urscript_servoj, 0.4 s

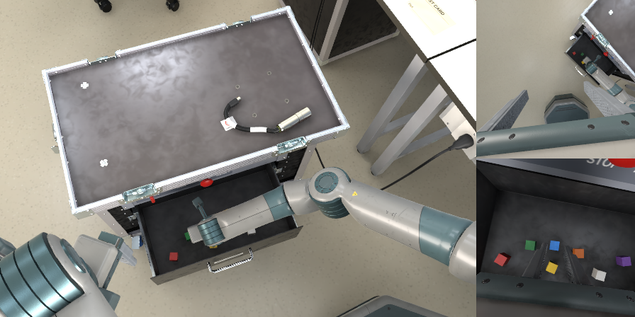R joints 56 22 -87 54 48 -64 95, 720 -285 75, 20 -24 -95, -76 -65 1, 38. L joints 117 -4 -85 26 100 -115 33, 722 39 799, 0 0 -100, 0 -100 0, 128. Torso joints 393. Camera 539 32 1485, 11 -38 -92, -94 -33 2
servoj([0.9690, 0.3868, -1.5147, 0.9404, 0.8392, -1.1140, 1.6505]) # right
rq_move(180) # right
servoj([2.0469, -0.0693, -1.4910, 0.4459, 1.7491, -2.0135, 0.5757]) # left
rq_move(0) # left
set_torso([0.393])

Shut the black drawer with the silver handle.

servoj([1.0001, 0.4273, -1.6022, 1.4032, 0.5904, -1.4936, 2.0432]) # right
servoj([2.0469, -0.0705, -1.4915, 0.4437, 1.7485, -2.0135, 0.5740]) # left
